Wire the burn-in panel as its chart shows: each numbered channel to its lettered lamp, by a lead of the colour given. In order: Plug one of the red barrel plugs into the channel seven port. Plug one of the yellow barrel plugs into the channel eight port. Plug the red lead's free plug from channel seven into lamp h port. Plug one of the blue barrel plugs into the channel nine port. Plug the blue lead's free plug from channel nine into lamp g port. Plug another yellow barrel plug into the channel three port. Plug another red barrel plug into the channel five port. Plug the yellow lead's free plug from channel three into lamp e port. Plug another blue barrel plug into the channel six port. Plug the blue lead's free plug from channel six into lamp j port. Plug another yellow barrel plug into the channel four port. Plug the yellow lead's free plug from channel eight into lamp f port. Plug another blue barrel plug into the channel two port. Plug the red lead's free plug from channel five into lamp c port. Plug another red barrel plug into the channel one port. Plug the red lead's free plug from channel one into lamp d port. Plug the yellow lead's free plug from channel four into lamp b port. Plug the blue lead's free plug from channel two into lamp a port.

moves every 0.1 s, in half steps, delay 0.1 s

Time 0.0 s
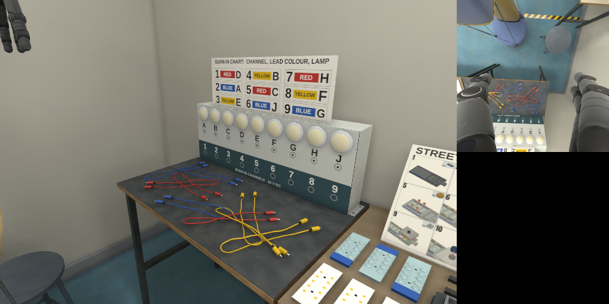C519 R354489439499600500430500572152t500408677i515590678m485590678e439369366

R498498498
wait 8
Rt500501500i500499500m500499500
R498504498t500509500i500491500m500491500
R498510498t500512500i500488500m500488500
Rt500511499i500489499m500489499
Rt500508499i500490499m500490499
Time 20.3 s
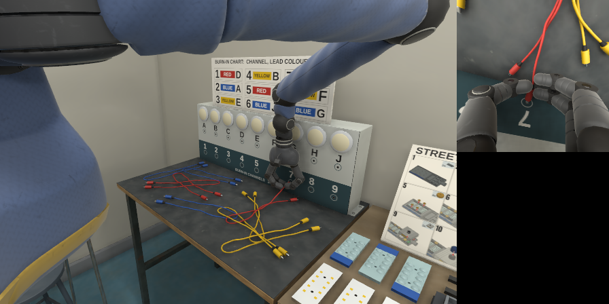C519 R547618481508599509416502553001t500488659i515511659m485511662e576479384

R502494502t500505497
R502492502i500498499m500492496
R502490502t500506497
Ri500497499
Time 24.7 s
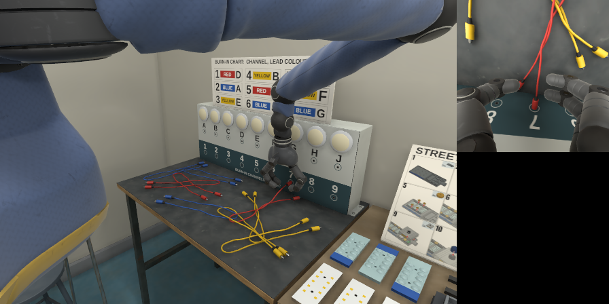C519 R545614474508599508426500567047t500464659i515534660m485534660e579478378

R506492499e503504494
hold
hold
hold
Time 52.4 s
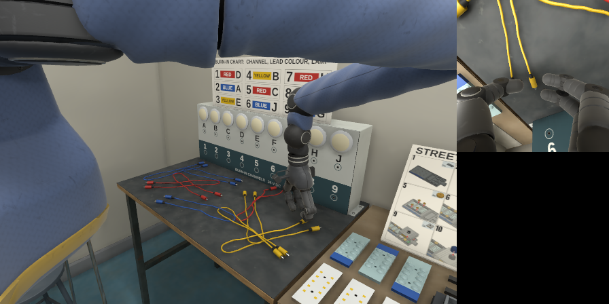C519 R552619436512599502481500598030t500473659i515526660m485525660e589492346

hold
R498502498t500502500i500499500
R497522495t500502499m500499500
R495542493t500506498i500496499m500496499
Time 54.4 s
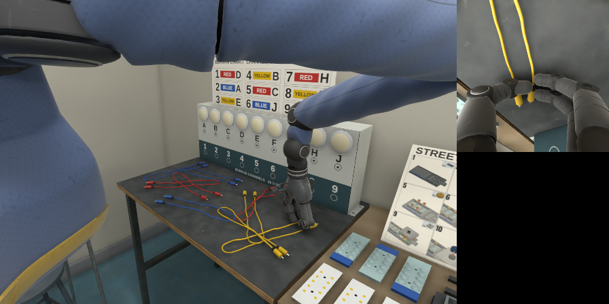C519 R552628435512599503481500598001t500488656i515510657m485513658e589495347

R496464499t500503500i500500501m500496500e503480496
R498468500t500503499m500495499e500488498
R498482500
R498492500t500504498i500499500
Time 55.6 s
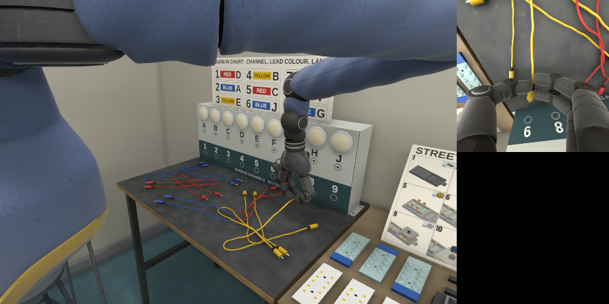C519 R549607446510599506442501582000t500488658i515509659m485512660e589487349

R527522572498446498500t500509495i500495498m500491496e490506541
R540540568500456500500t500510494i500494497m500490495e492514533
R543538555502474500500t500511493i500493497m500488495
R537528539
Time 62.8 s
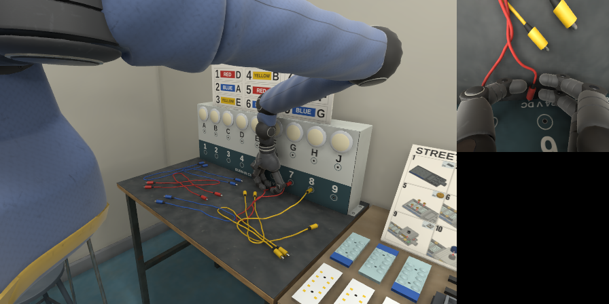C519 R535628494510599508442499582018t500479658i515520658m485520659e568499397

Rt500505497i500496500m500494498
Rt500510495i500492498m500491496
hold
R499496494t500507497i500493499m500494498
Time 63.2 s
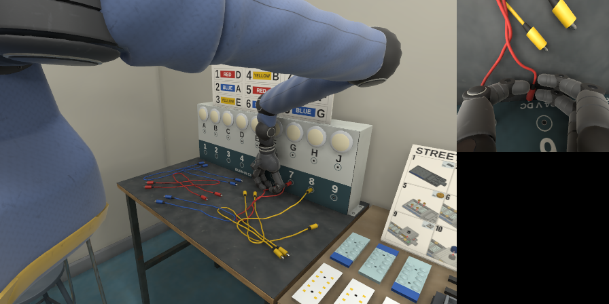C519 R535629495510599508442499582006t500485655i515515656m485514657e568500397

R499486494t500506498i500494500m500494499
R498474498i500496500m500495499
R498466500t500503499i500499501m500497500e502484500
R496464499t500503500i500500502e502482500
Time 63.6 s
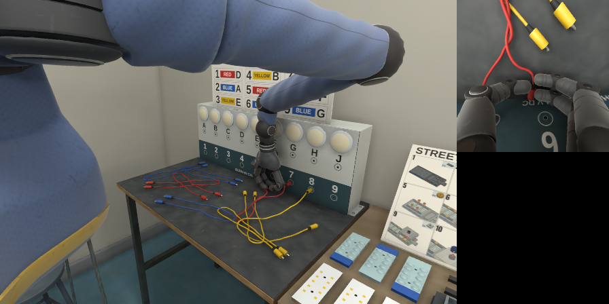C519 R535625494510599508442499582004t500486656i515511657m485513658e569497396

R496468499t500503499i500499501m500496500e499488504
R498480500e500492502
Rt500504498i500498500e497498506
Rm500496499
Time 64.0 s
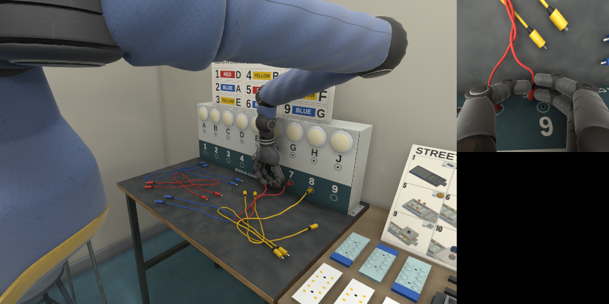C519 R535621494510599508442500582004t500486658i515511658m485513659e569495396

Ri500498500
R498494498t500505498m500495499
R496478491
R490456480500498498500
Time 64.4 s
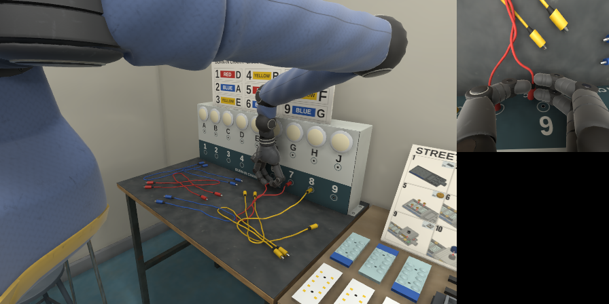C519 R535618493510599508442500582003t500486659i515511659m485513660e570494395

R480436456500494498500i500497499
R470426429500490500500t500506497m500495498
R476424410498488500500
R488428402498488500500t500507496i500496499m500493497e537464430
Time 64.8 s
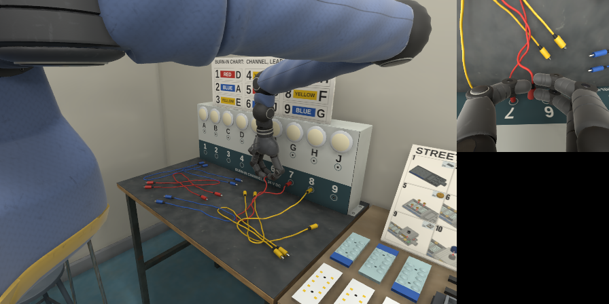C519 R531605480511599509437500578003t500486659i515510659m485513660e576487385

R508432402498488500500t500509495i500495498m500492497
R530438404498486500500t500510494m500491496
R554446408498486500500t500511493i500494497m500490495
R572454418498486500500t500513492i500493496m500488494e535482387
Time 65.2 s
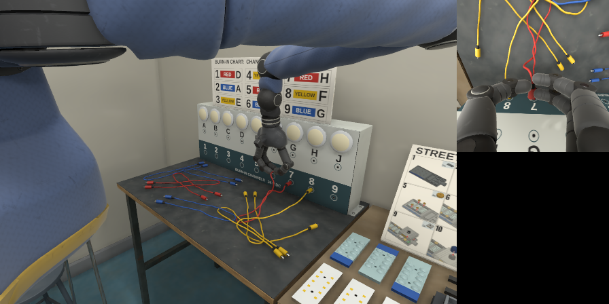C519 R537592460511599511429500571001t500487659i515508658m485513660e585481363

R583468456498488500500e521466419
R588476506498490500500i500494497e506468467
R577486537m500488495e497486504
R555494543498498498500t500510494i500497498m500490496
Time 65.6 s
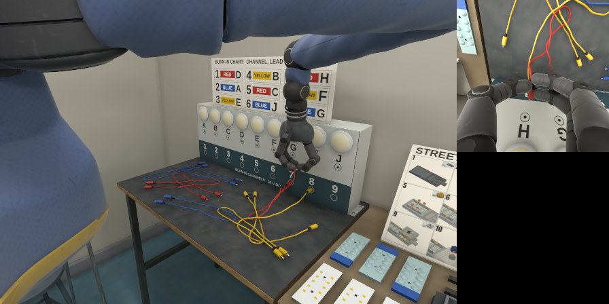C519 R555587458510599511424500566000t500487659i515507658m485513660e588475353

R533498531t500511493i500496498m500489496
R516496515
R503494505t500510494m500490496
Rt500507496i500499500m500493497
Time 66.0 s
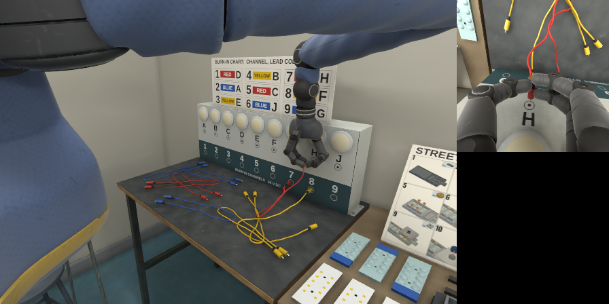C519 R560587462511599510424501565000t500487660i515507658m485512660e587475355

hold
hold
hold
hold
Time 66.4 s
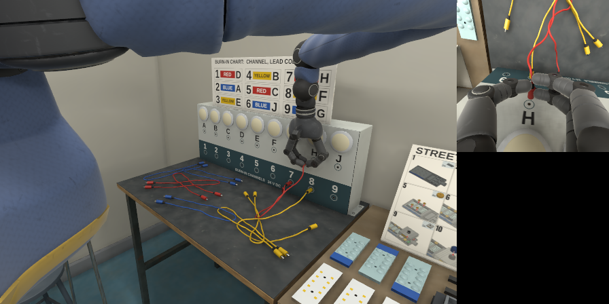C519 R560587463511599511424501565001t500487660i515508659m485512661e587475355

R504498503507502495500
R508498510512504490500
R510500510t500508495i500497499m500492497
R508500510t500507495i500498499m500493497
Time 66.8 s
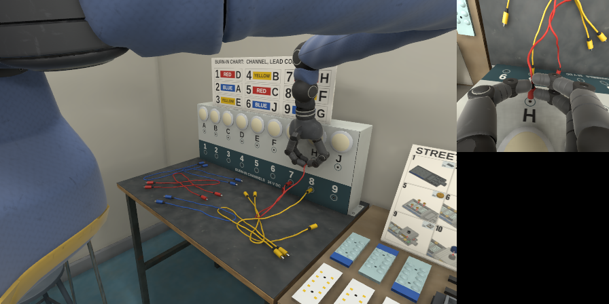C519 R562588465515598515426501567001t500487660i515508659m485512661e588476354

R508500510
R508496512
R510494512t500508495i500497499m500492497
R510494512t500509494i500496498m500491496
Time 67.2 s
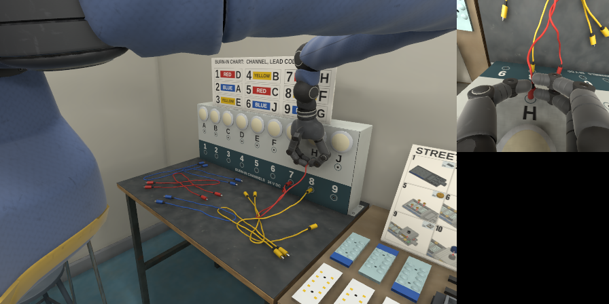C519 R564588466515598515425501567001t500487660i515507659m485512661e587476355

R510496510t500510493i500495497m500490495
Rt500511493i500495497m500489495
R500496502t500513492i500494497m500488494
R494494497t500514491i500493496m500487494
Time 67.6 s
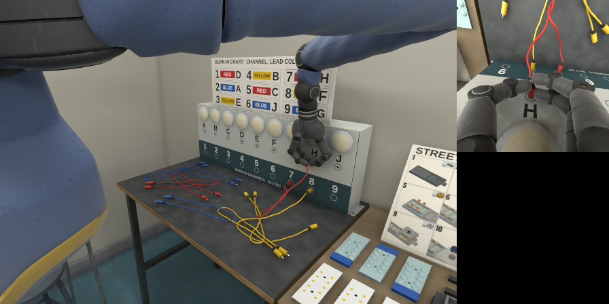C519 R565588467515598515426501567000t500487660i515507659m485512661e587476356

hold
Rt500512492i500495497m500488494
Rt500509494i500498499m500491496
Rt500507495i500499499m500492497
hold
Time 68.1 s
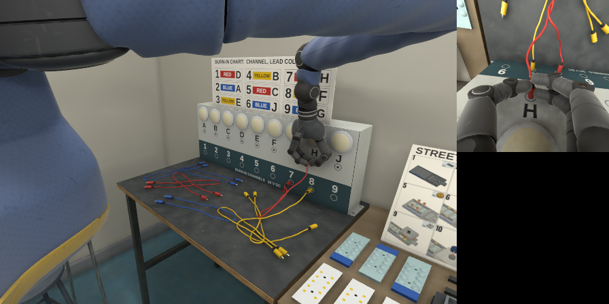C519 R565588467515598515426501567001t500487660i515507659m485512661e587476355

R496496497t500504496i500501500m500496498
R496496497t500498498i500507501m500502499
Rt500493499i500511501m500506499
Rt500493500i500510501m500507500
Rt500495500i500507501m500506500
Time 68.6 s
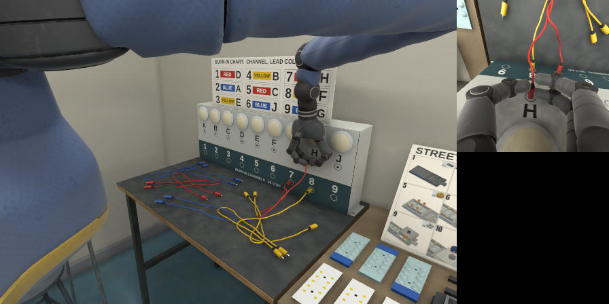C519 R565588467515598515426501567010t500483659i515515660m485515660e587476355

Ri500503500m500503500
Rt500500499
R495496495t500497500i500503500m500503500
R477492480t500493500i500506500m500506500
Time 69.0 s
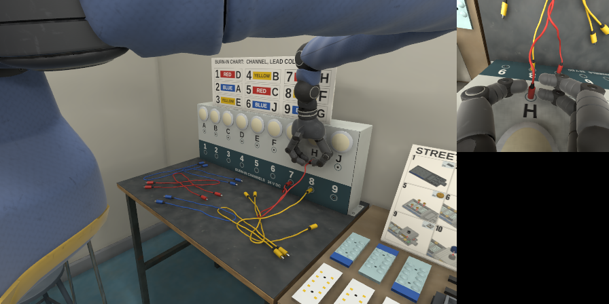C519 R564588467515598515426501567018t500479659i515520660m485520660e587476355

R456488463i500506500m500506500e503494484
R430482448500512500500t500496500
R408482446500526502500e496488511
R395504476498536502500e482474562
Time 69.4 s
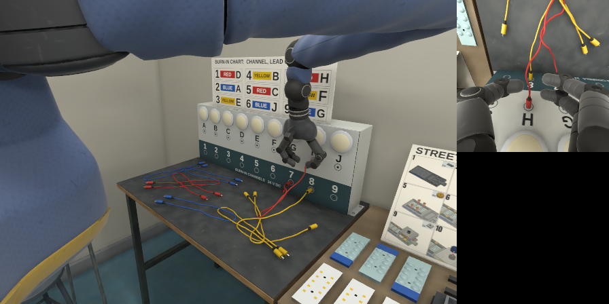C519 R548585456517598514435500576030t500473659i515526660m485525660e588474353

R392530512497546504500e465482610
R399544548495552503500e455504632
R410544569497556506500e444522638
R417542576499558504500e439530631
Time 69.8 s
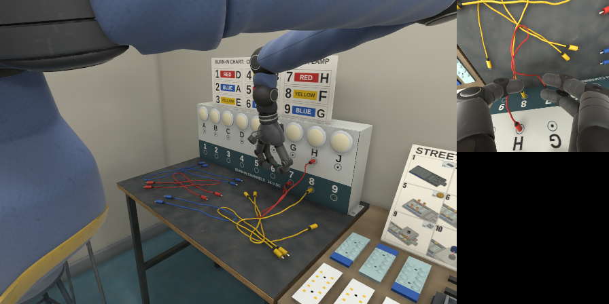C519 R528595467518598505469501595030t500473659i515526660m485526660e578473380

R419540576499560504500e435530622
R419540576501558504500e430522613
R421540577501556504500e428512605
R420538579503556505500e423510600
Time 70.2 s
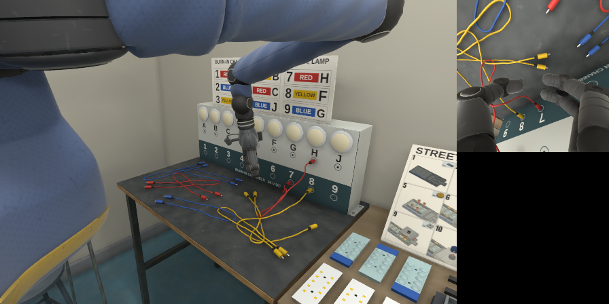C519 R513603482516599498507501600030t500473659i515526660m485526660e562477406

R422542581503554505500e415508598
R428546582504548503500e419524587
R435542586504542503500e425542574
R456540575504532503500
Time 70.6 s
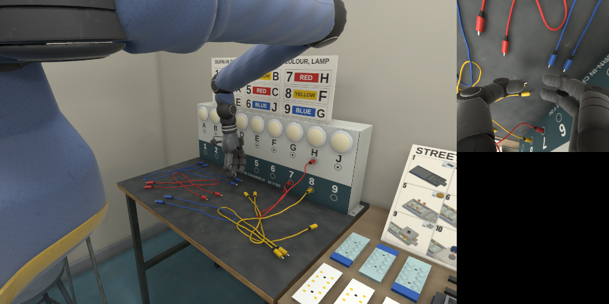C519 R496615502511599493546501589030t500473659i515526660m485526660e544481426

R476532563504522501500
R490518541
R496508522
R499500508
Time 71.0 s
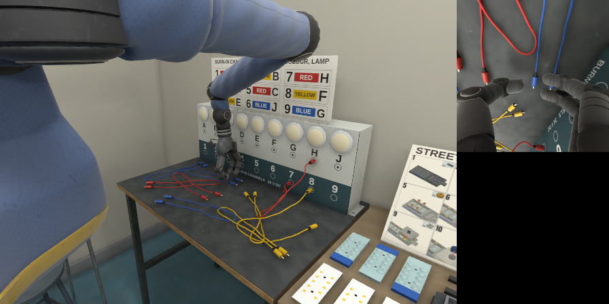C519 R494619510510599493552501586030t500473659i515526660m485526660e537487432

R498498500502500500500
hold
hold
R496518499500502498500t500506500i500497500m500496500
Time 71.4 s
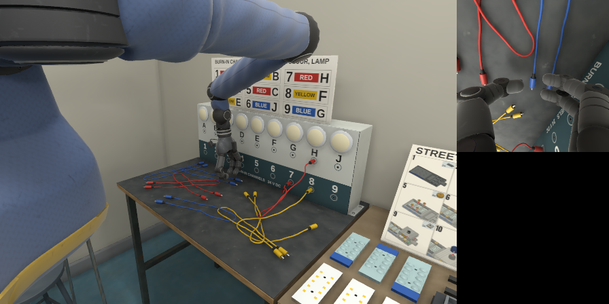C519 R494619510510599494552500586030t500473659i515526660m485526660e537487432

R492538499t500507500i500495500m500495500
R492540497i500495500m500495500
R496524497t500499500i500499500m500499500e493516503
R495510493t500501499i500498499m500498499
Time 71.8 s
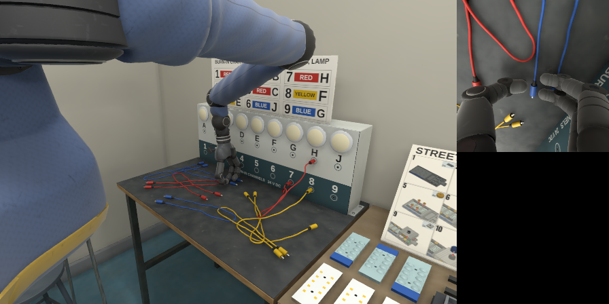C519 R493627510511599493553500585020t500479659i515521660m485521660e535492433

R490502488t500501500i500498500m500498500
R490502486t500502499i500497499m500497499
R490504488t500505497i500494498m500494498
Rt500507496i500493497m500493497
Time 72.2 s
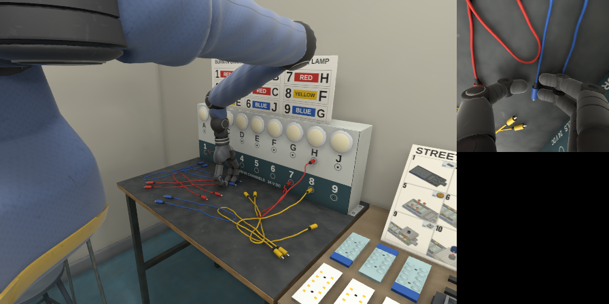C519 R491628508511599494553499585013t500482657i515517659m485516658e536492432

Rt500505497i500495498m500495498
R498500498t500497503i500503502m500504503
Rt500495504m500506504
Rt500495503m500507503
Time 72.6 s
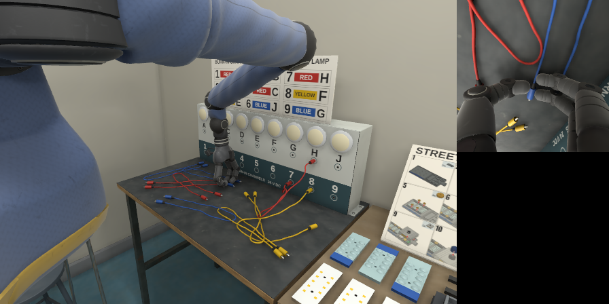C519 R491628508511599494553499585013t500482658i515517659m485516659e536492432

Rm500506503
hold
hold
R498508498
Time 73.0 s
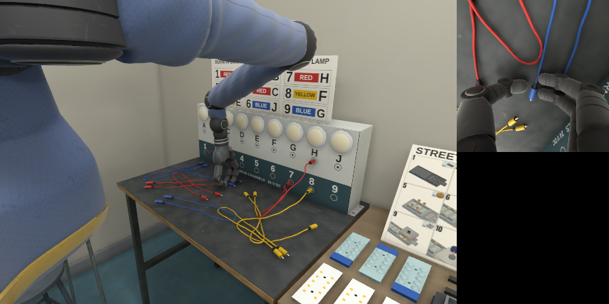C519 R491628508511599494553499585018t500479659i515519660m485521661e536492432

R498514498m500501501
R498514498m500501501
Rt500506500i500496500m500497500
Rt500506500i500495500m500496500
